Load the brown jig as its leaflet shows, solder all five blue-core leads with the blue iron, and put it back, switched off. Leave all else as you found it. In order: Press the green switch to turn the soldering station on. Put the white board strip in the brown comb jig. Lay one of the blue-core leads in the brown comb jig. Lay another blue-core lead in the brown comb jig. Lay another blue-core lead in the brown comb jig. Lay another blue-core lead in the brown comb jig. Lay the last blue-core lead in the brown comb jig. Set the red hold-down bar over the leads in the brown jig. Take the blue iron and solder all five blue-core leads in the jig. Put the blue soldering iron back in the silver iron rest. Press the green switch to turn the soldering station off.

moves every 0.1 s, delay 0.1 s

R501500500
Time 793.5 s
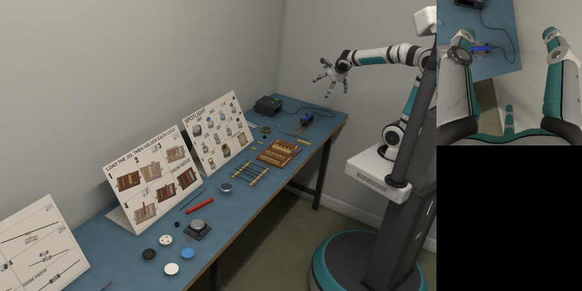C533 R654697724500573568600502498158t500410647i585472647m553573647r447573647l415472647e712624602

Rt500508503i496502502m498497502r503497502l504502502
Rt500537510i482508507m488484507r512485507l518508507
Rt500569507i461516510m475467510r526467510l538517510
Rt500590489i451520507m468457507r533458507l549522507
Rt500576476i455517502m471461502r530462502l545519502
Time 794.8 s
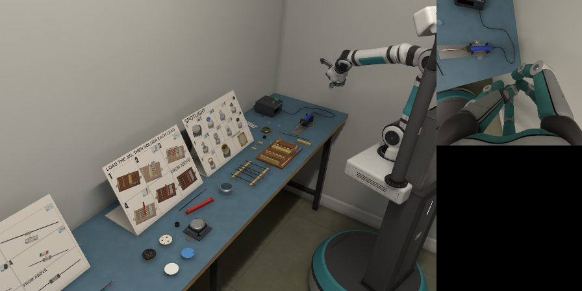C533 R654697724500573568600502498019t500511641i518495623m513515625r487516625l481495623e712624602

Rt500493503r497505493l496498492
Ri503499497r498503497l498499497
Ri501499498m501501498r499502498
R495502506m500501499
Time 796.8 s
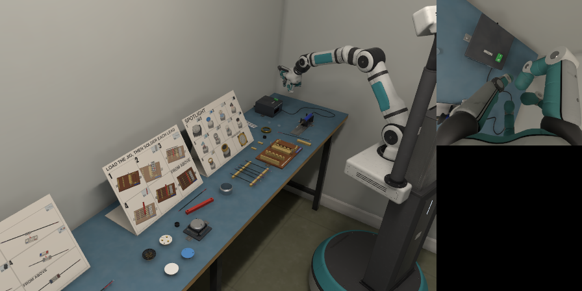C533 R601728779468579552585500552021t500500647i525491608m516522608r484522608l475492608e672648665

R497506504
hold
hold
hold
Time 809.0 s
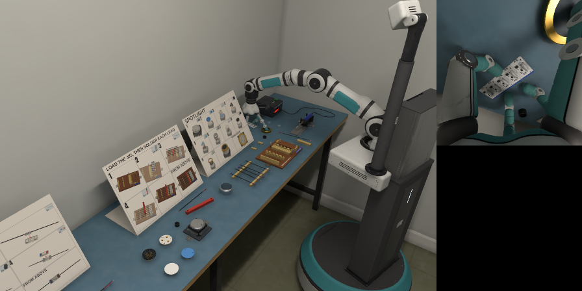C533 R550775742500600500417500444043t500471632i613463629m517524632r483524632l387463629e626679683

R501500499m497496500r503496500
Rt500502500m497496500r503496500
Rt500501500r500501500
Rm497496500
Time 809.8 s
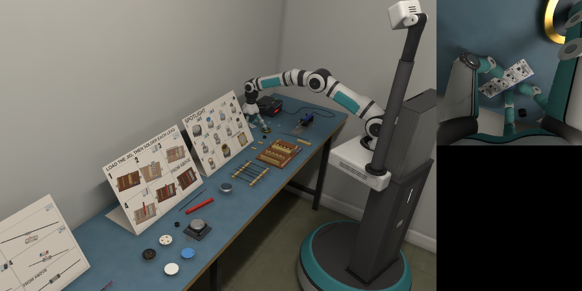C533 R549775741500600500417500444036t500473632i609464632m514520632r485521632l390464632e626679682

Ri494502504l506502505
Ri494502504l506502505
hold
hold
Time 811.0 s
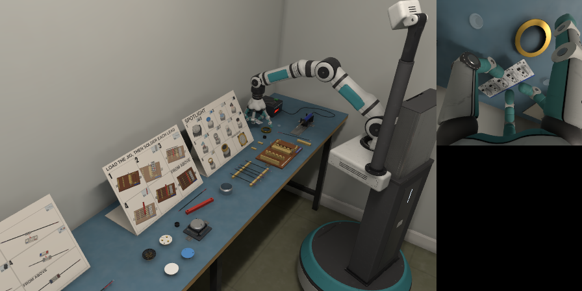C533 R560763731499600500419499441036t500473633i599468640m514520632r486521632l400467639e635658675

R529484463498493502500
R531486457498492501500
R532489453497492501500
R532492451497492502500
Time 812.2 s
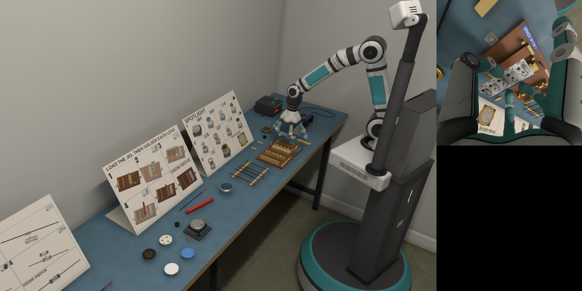C533 R595757677492599491441488420036t500472633i598468641m514520633r486521632l402468641e667628646

R503511498r499497499l499500499
hold
hold
Rl501500500
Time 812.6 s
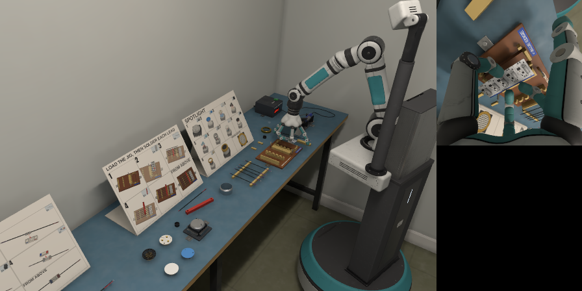C533 R595760676493599490441488420036t500472633i598468641m515520633r485520632l401468640e665628646

R501500500
R501509499500500501500
R502518498501500502500
R502518498
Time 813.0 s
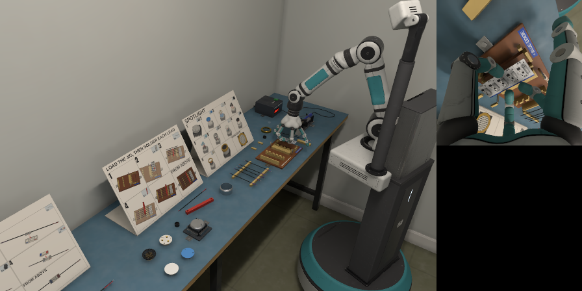C533 R595764676491599491441487420036t500472633i598468641m515520633r485520632l403468641e663629647

R502513499
R501508500
R501505500
hold
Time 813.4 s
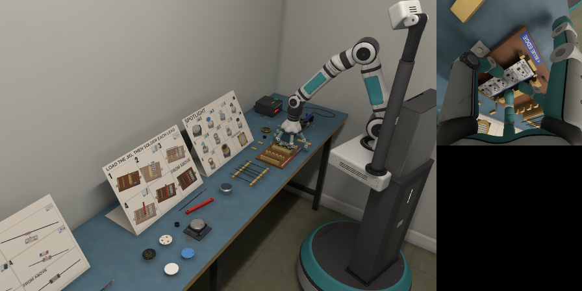C533 R595769676491599491442488420036t500472633i598468641m515520633r485520632l403468641e660630649

hold
hold
Rt500503498m501498499r500499499
Rt500501500m500499500r500499500
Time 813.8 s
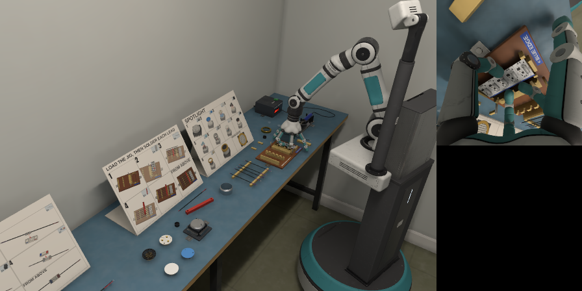C533 R595769676491599491442487420036t500472633i598468641m515520632r485520632l403468641e660630649

Rt500499500m500501500r500501500
Rr499501500
Rt500498500m501501500
Rt500498500m502502500r499501500
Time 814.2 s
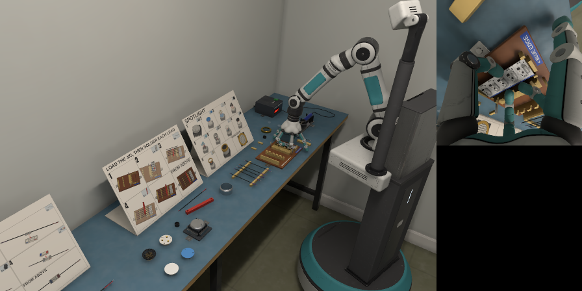C533 R595769676491599491442488420037t500471633i598468641m514520632r485521632l403468641e660630649

Rt500498500m502503500r498502500
Rt500499500m502503501
Rm502503501
hold
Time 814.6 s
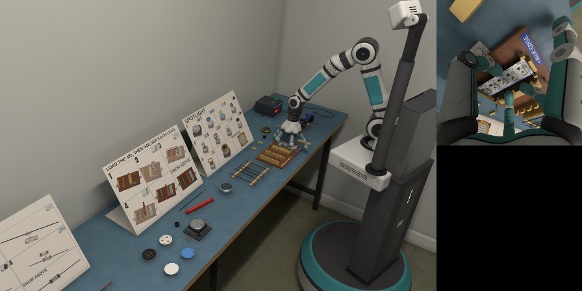C533 R595769676491599491442488420042t500469633i598468641m516522632r483523632l403468641e660630649

hold
R501494500
R501487500
R501478500i504499498m501502501r500501500l496499498
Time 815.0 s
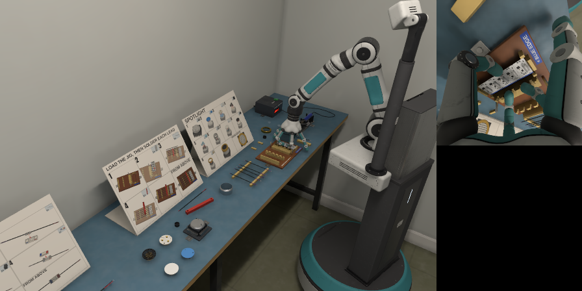C533 R595767676491599491442487420043t500469633i598468641m517524633r483523632l403468641e662630648

R501471499i509497494m500501500l491497494
R501466500t500501500i510497492m500500499l489497492
R501467500i509497492m500499500l490497492
R501479500i507498494l493498494
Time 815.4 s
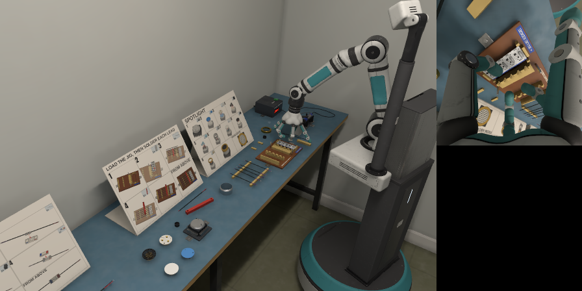C533 R595753676491599491442488420043t500470633i606465635m517524632r483524632l392465633e670626643

Ri508498493
Rl497499498
Ri503499497
Rt500507503i504498496m497496502r503496502l499500498
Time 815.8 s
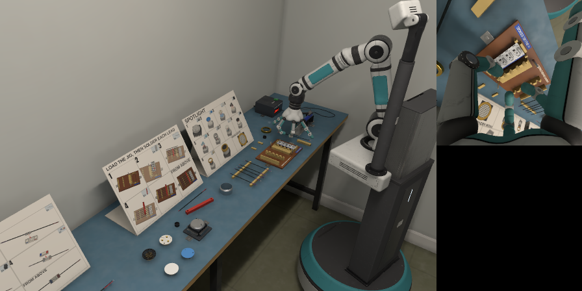C533 R595752675491599491442488420043t500470633i613464629m518524633r483524632l388464629e671626643

Rt500506507i504498496l498499497
Rt500506506i503499497m497496501r503495501l499500498
Rt500508503i502500498m497496501r503495501l501500500
Rt500511500i502500498m497496501r503495501
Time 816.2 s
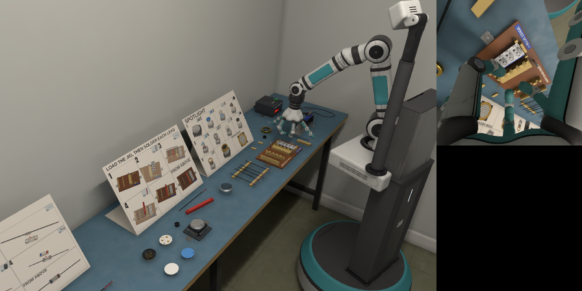C533 R595752675491599491442488420032t500477639i616462626m515520635r486520634l388464629e671626643

Rt500512499m497496501r504496501
Rt500509499i502499498m496495501r504496501
Rm496495501r504495501
Rt500502500m496495500r503495500
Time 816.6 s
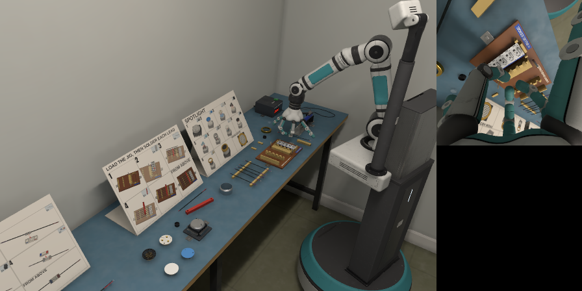C533 R595752675491599491442488420013t500491639i618462624m510514637r490514636l390464631e671626643

Ri499500501m497495500r503495500
Rt500500501m497495500r503495500
Rm497495500r503495500
Rm496496500r503496500
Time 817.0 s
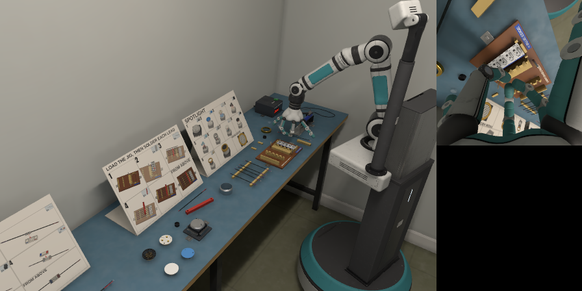C533 R595752675491599491442488420005t500491639i617462624m507509637r493508637l390464631e671626643

R500499498t500499501m497498501r502498501
R490499489m498499502r502500502
R478499477m499501502r501501502
R467499466500500499500m500501503r501501503
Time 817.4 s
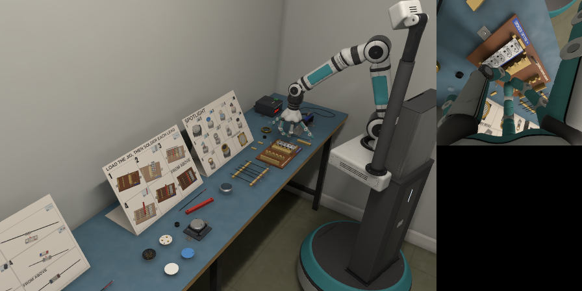C533 R590752671491599491442488420004t500490640i617462624m507508640r493507639l390464631e669627642

R460499459m500502503r500502503
R457499456500500499500t500499502m500502503r500502503
R457499456t500498503m501503503r499503503
R457499456500501500500t500497504m502503503r499503503
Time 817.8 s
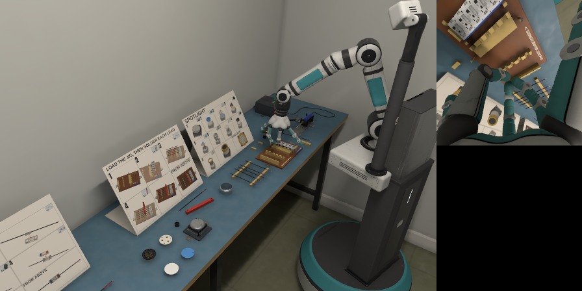C533 R571752652493599492441490420008t500489642i617462624m508510644r492510643l390464631e657630639

R459500458500501499500t500496504r498503503
R464503463t500496503m501502502
R471507470500500500500
R480511479
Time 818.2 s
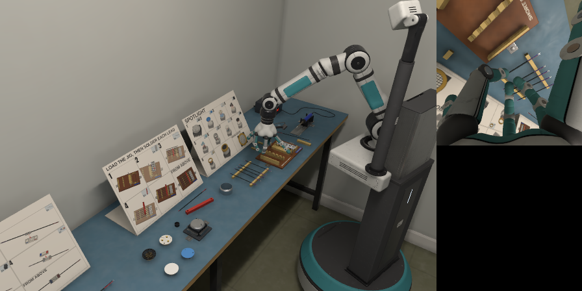C533 R555753636495600493440491420016t500485646i617462624m510513647r491513646l390464631e645636635

R488514487
R495510494
hold
hold
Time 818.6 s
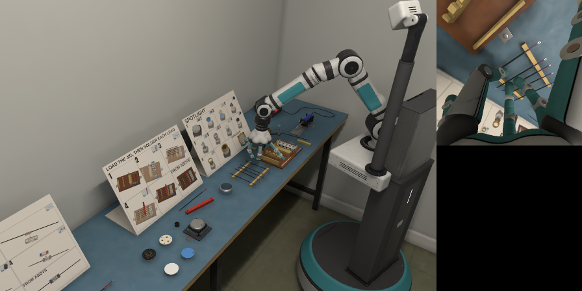C533 R551758632495600493440491420016t500484647i617462624m510513647r491513646l390464631e640639634

hold
R502510500500499500500i501500499l499500499
R502521500
R502524500
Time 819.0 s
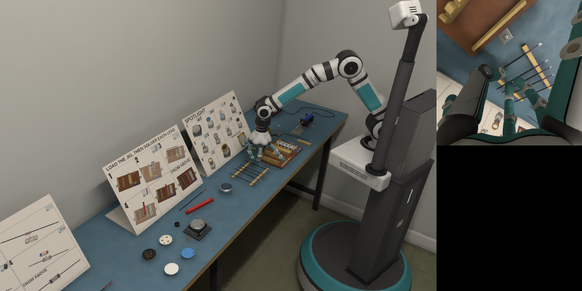C533 R552761632495600493441491420016t500484647i618462624m510513647r491513646l391464631e639640634

R502520500i501500499
R502514500
R502509500i501500499
R501504500i501500499
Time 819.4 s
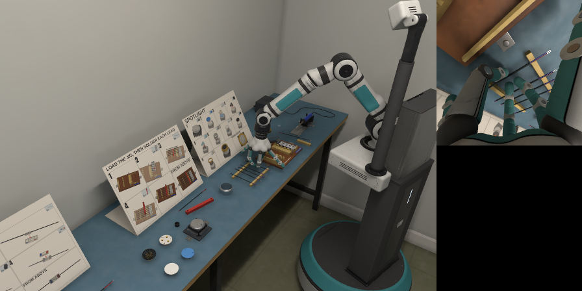C533 R552770632495600493441491420016t500484647i619462623m510513647r491513646l391465631e635643634

R501501500501499500500
Ri501499499
R502499499500500500500
Rt500503500i501499499m499498500r501499500
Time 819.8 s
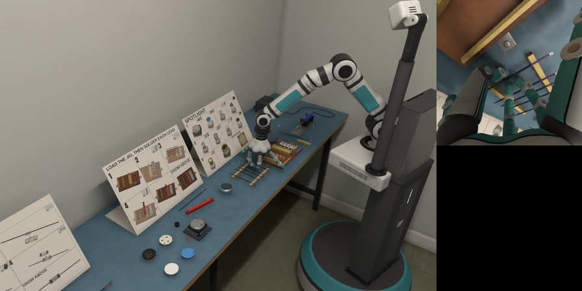C533 R552770632495600493442492419016t500484647i619461623m510513647r491513646l391465631e635644634

hold
Rt500503500
Rt500503500i500501500m499499500r501499500
Rt500503500i499501501m499499500r501499500
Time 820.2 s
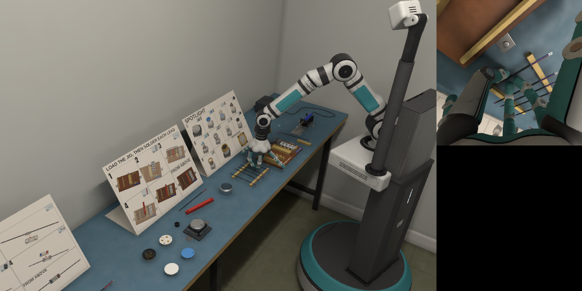C533 R552770632495600493441492419012t500487647i620461622m509512647r491512646l391465631e635643634

Rt500503500i499500501m499499500r501499500
Rt500503499i499500501m499499500r501499500
Rt500504499i499500501m499499500r501499500
Rt500504499i499500501m499499500r501499500
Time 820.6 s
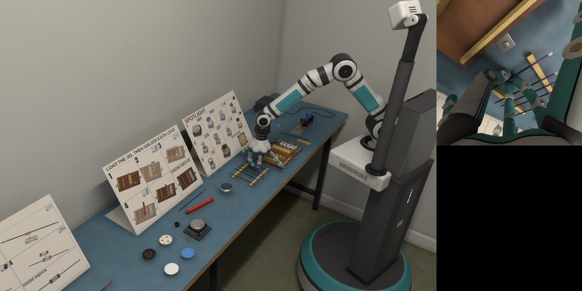C533 R552770632495600493441492419007t500491646i617462625m508511647r492511647l391465631e635643634

Rt500504499
Rt500505498m499498500r501498500
Rt500506497
Rt500506496r500498500
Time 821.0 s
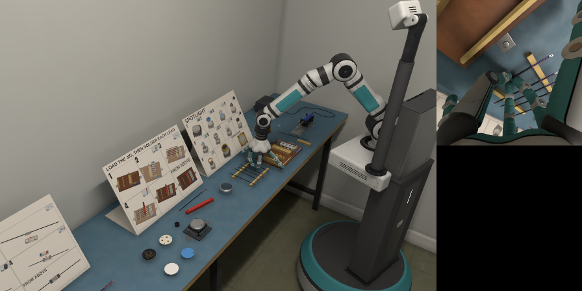C533 R552770632495600493441492419006t500494646i616462625m508511648r492511647l391465631e635643634

R501498500t500505497m499497499
R501495500t500504497m499496498
R501491500r499497500
R502486502500502501500
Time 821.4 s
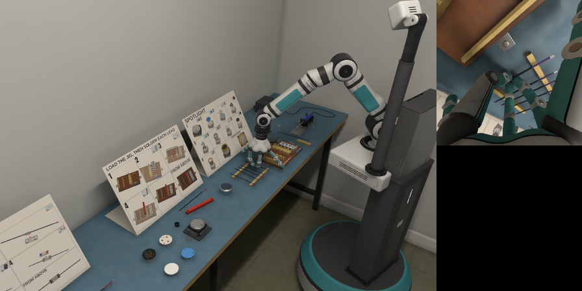C533 R552768632495600493441492419006t500495645i616462625m507511648r492512648l391465631e635643634

R504482504500506501500
R507481508500514502500
R510483513499521503500
R512485517499525503500
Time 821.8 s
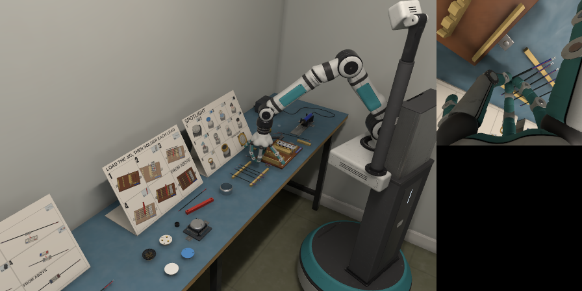C533 R554761636491599494427489432006t500494645i616462625m507511648r491511649l391465631e642638635

R513488519499528503500
R514491519500529503500
R515493520500529503500
R514494520499529504500
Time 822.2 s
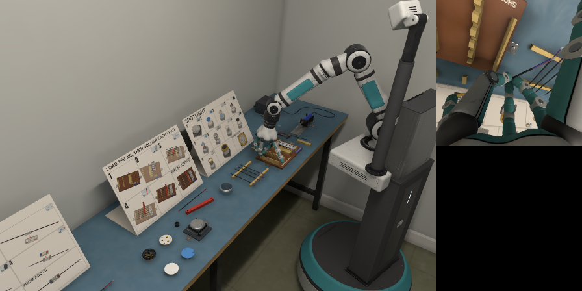C533 R560757644485599498406485469006t500494645i616462625m507511648r491511649l391465631e650633637

R514495520499529504500
R515496520500529503500
R515497521500529503500
R515498521500529504500
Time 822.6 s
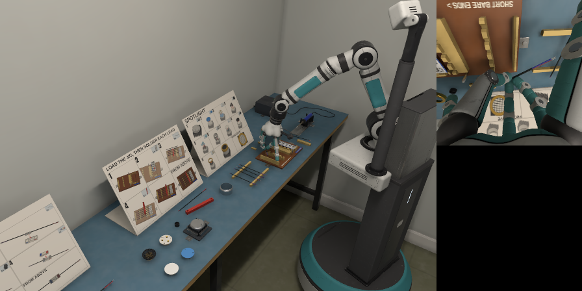C533 R565756652480598504402480507006t500494645i616462625m507511648r491511649l391465631e655631637

R515499520499529504500
R514501520499527503500
R513504519500524503500
R511509514500517502500
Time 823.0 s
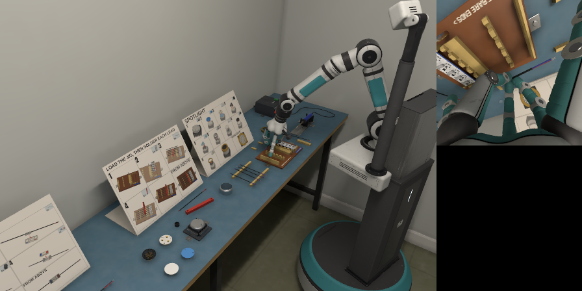C533 R571757663479597513417475550006t500494645i616462625m507511648r491511649l391465631e660629639

R507511509500509501500
R504507504500504500500
R502502501
hold
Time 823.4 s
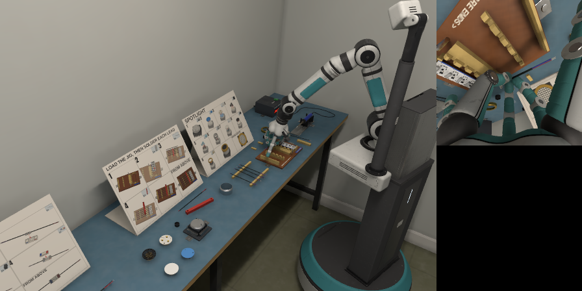C533 R573760665479597515422474557006t500494645i616462625m507511648r491511649l391465631e659630639

hold
R501506500500495500500
R501512500500491500500
R501513501500493500500
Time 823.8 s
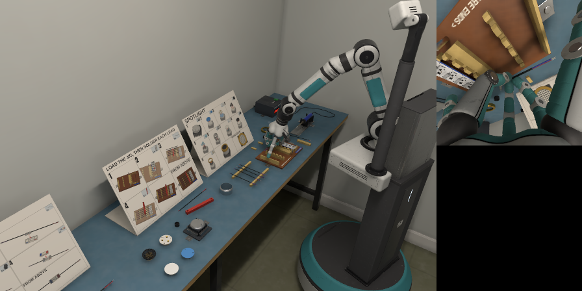C533 R573763665478597513418475552006t500494645i616462625m507511648r491511649l391465631e657630640

R501510501
R502506500
R502504500
hold
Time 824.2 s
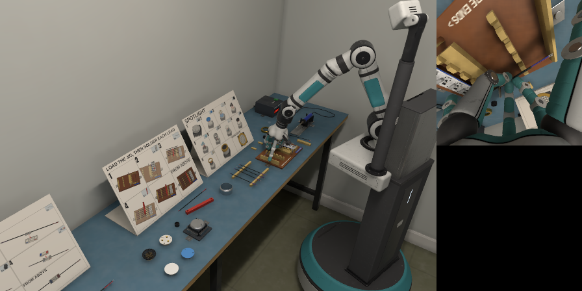C533 R573766665478597513417474550005t500495645i616462625m507511648r491511649l391465631e655631641

hold
hold
Rt500498500m502501500r500502500
Rm503500500
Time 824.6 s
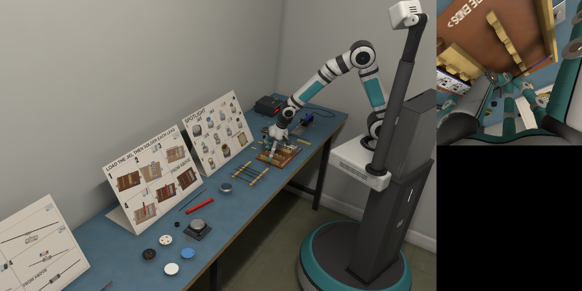C533 R573767665478597513417474550006t500495644i616462625m507511648r491512649l391465631e655631641

Rt500497500r500502500
Rt500497500r499501500
Rm501500500
Rt500497500r498501500
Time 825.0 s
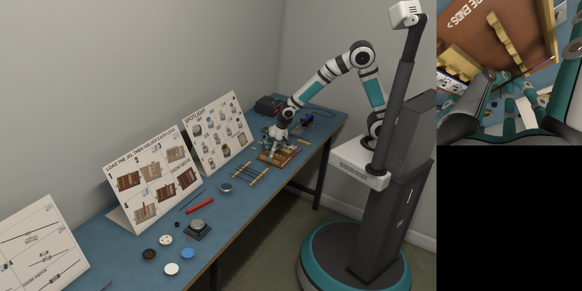C533 R573767665478597513417475550011t500491644i616462625m510511648r491513649l391465631e654632641

Rt500497500
Rt500496501r499501500
Rt500495502r499501500
Rt500496502
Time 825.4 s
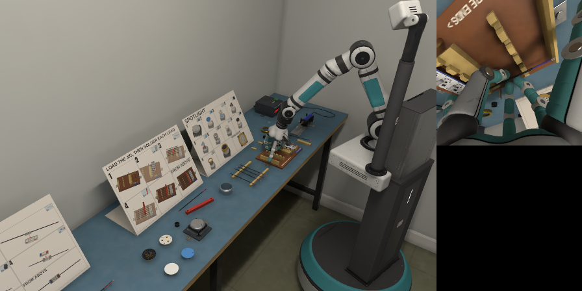C533 R573767665478597513417475550015t500487645i616462625m510512648r489514649l391465631e654632641

hold
hold
Rt500499500
hold
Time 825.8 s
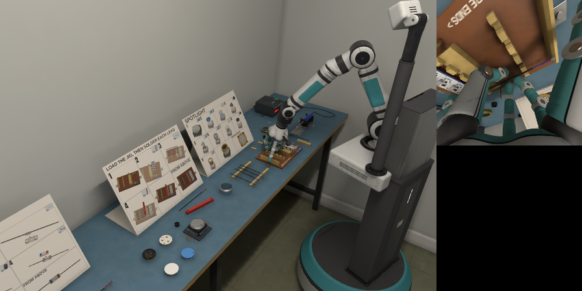C533 R573767665478597513417475550017t500484647i616462625m510512648r489515649l391465631e654632641

hold
hold
hold
R500499501
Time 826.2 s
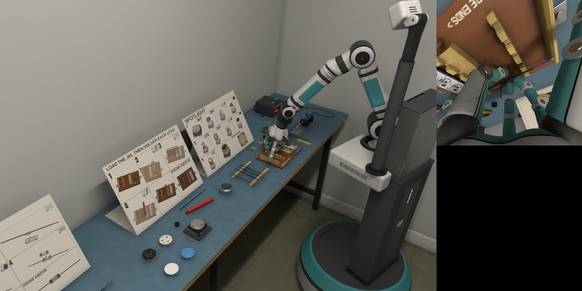C533 R573767665478597513417475550017t500484646i616462625m510512648r489515649l391465631e654632641

R499499501
R499499501
hold
hold
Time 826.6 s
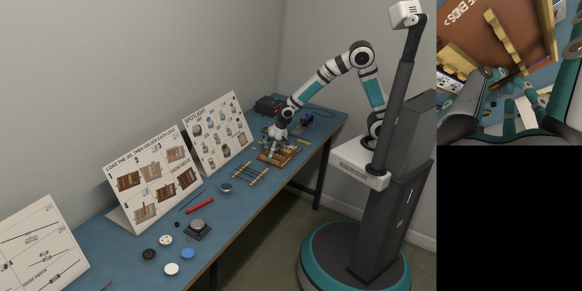C533 R572767666478597513417475550017t500484646i616462625m510512648r489515649l391465631e654632641

hold
R501494500
R501488499
R500483498500498501500
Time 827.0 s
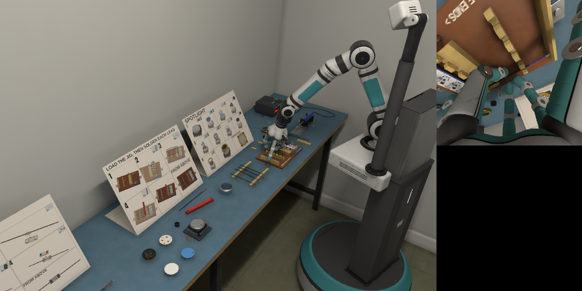C533 R572765666478597513417475550017t500484646i616462625m510512648r489515649l391465631e655631641

R499481495500495500500
R494482489500490499500
R490484483501483498500
R486487478501476498500
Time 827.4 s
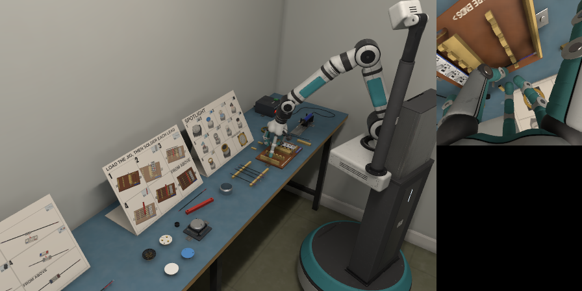C533 R569757661477597510410475536017t500484646i616462625m510512648r489515649l391465631e659629639

R485490475500472498500
R484493474500471498500
R484494474500471498500
R484496474500471498500
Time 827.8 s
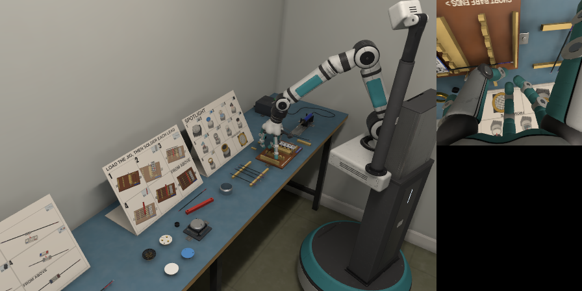C533 R562754650479598501402479495017t500484646i616462625m510512648r489515649l391465631e656631637

R484496474501471498500
R484496474501471498500
R484497474500471498500
R483498474500471498500
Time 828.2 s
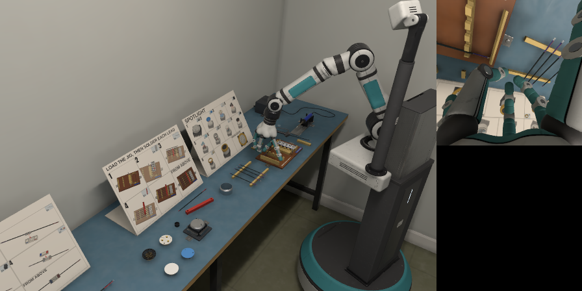C533 R554753638483598493414482453017t500484646i616462625m510512648r489515649l391465631e649634635

R483499474501472498500
R485502475501474498500
R487505478500478498500
R490509484500486499500
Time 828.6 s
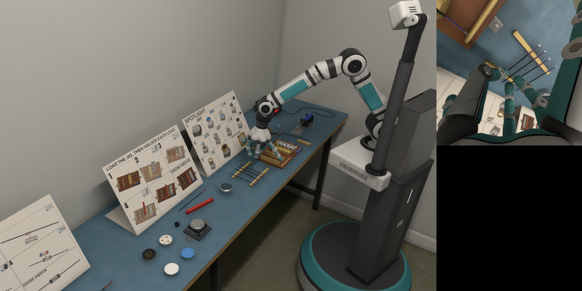C533 R547754627491599489438486423017t500484646i616462625m510512648r489515649l391465631e641639633

R494512490500493500500
R499508495
hold
hold
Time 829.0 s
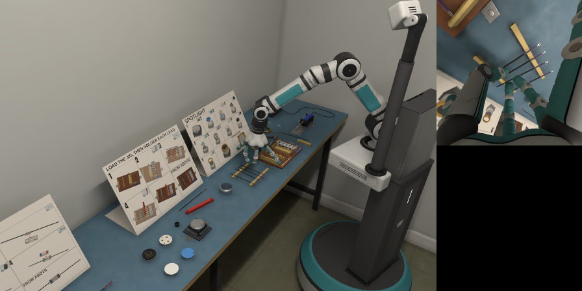C533 R546758624492599489443486419017t500484646i616462625m510512648r489515649l391465631e637641632

hold
Rm501502500r502498499
Rm500502500
Rm500502500r502498499
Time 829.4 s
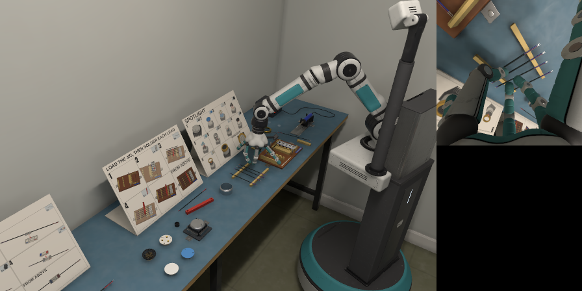C533 R546758624491599489442486419017t500484646i616462625m511513648r490514648l391465631e638641632

Rm500502500r502498499
Rm500501500r501498499
Rr501498499
Rm500500499r501498499
